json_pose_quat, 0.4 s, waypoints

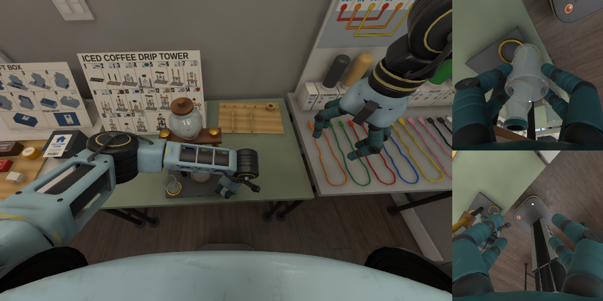R 343 -240 1190, 0 0 -100, -69 -72 0, 62, tips 19 -39 131, 19 39 131, -19 39 131, -19 -38 131. L 366 -3 862, 12 23 -97, -88 47 1, 35, tips 19 24 130, 19 -27 131, -19 -28 131, -19 27 131. Base. Head 0 58. Camera 122 -3 1494, 53 0 -85, 0 -100 0
{"right": {"position": [0.343, -0.240, 1.190], "rotation": [0.002, -0.928, 0.373, 0.001], "gripper": 0.062, "thumb": [0.019, -0.039, 0.131], "index": [0.019, 0.039, 0.131], "middle": [-0.019, 0.039, 0.131], "ring": [-0.019, -0.038, 0.131]}, "left": {"position": [0.366, -0.003, 0.862], "rotation": [0.112, -0.511, 0.849, 0.071], "gripper": 0.035, "thumb": [0.019, 0.024, 0.130], "index": [0.019, -0.027, 0.131], "middle": [-0.019, -0.028, 0.131], "ring": [-0.019, 0.027, 0.131]}, "base": [0.000, 0.000, 0.000], "head": [0.001, 1.012]}

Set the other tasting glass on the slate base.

{"right": {"gripper": 0.061, "ring": [-0.019, -0.039, 0.131]}, "left": {"position": [0.399, -0.009, 0.857], "rotation": [0.112, -0.500, 0.856, 0.063], "gripper": 0.020, "thumb": [0.019, 0.013, 0.127], "index": [0.019, -0.008, 0.125], "middle": [-0.019, -0.009, 0.125], "ring": [-0.019, 0.008, 0.125]}, "head": [-0.001, 1.010]}
